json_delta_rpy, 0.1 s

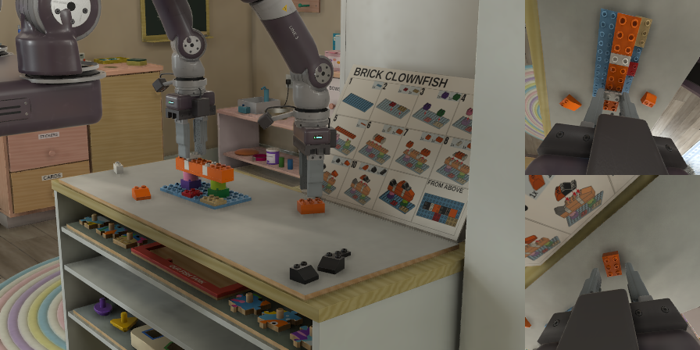R 539 -229 59, 0 0 -100, -45 -89 0, 46. L 443 40 100, 0 0 -100, -100 -5 0, 31. Base. Camera -455 -1345 472, 60 76 -25, 79 -62 -1

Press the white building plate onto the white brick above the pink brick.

{"left": {"position": {"x": 0.0, "y": 0.3, "z": -0.7}, "grip": 0.00}}
